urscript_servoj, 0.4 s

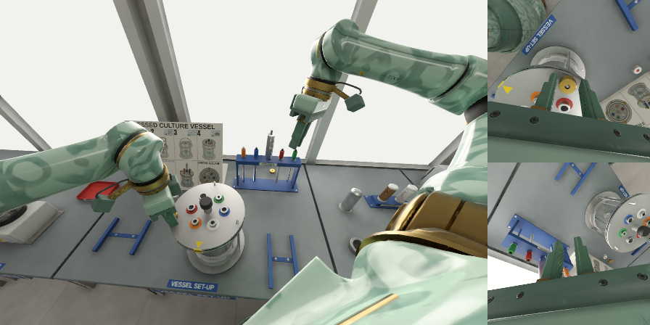R joints -11 99 33 119 154 -113 57, 348 -363 1161, 0 24 -97, -25 94 23, 18. L joints 98 11 -93 98 -120 105 139, 410 -15 1037, -1 0 -100, 100 -8 -1, 34. Torso joints 367. Base. Head -34 42. Camera 126 -47 1411, 62 -41 -67, -55 -83 0
servoj([-0.1851, 1.7365, 0.5813, 2.0704, 2.6918, -1.9637, 1.0034]) # right
rq_move(214) # right
servoj([1.7124, 0.1866, -1.6265, 1.7041, -2.1028, 1.8339, 2.4285]) # left
rq_move(176) # left
set_torso([0.367])
set_base([0.000, 0.000, 0.0000])
set_head([-0.5879, 0.7273])

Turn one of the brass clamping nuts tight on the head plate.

servoj([-0.1874, 1.7386, 0.5815, 2.0687, 2.6910, -1.9612, 1.0009]) # right
servoj([1.7116, 0.1870, -1.6277, 1.7036, -2.1023, 1.8329, 2.4279]) # left
rq_move(255) # left
set_base([0.000, 0.000, 0.0005])
